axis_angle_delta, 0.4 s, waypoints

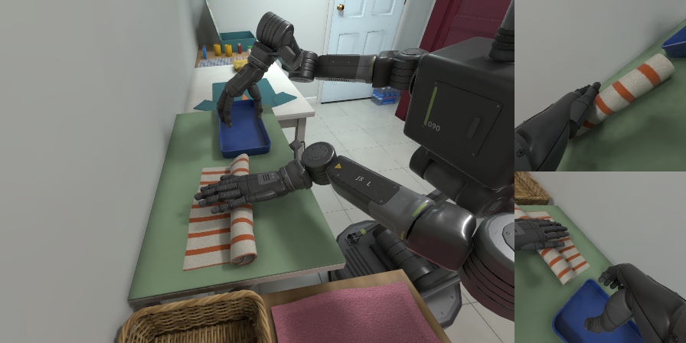R 582 -226 971, 0 0 -100, 99 11 0, 73, tips 15 2 125, 21 90 126, 4 91 125, -13 91 121, -27 91 109. L 652 -23 841, 47 -7 -88, -87 13 -47, 30, tips 55 -104 74, 26 -144 97, 4 -154 102, -18 -145 97, -40 -122 87. Base. Camera 695 354 1264, -19 -75 -64, -96 28 -5

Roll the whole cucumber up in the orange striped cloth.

right position: 0.0 0.0 0.0; thumb: 0.0 0.0 0.0; index: 0.0 0.1 0.0; middle: 0.0 0.0 0.0; ring: 0.0 0.0 0.0; little: 0.0 0.2 0.0
left position: 5.3 -0.7 -0.2; rotation: 0.83 0.13 0.54 0.3; gripper: 3.0; thumb: 0.0 0.2 0.3; index: 0.0 0.0 0.0; ring: 0.0 0.0 0.0; little: 0.0 -0.2 -0.3
base: 0.0 0.0 0.0
